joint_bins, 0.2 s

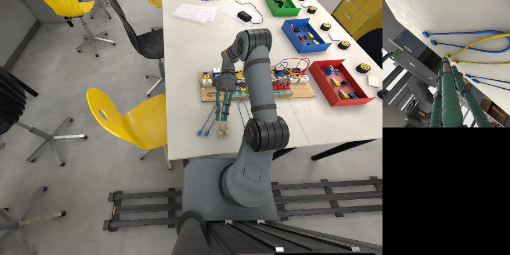R joints 25 -32 59 85 -25 114 -120, 381 17 55, -84 11 -53, 53 -6 -85, 28. Torso joints 636. Base. Head 0 63. Camera 4 169 699, 45 0 -89, 0 -100 0

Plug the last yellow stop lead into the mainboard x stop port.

124 130 137 122 123 132 123 56 128 128 128 128 128 128
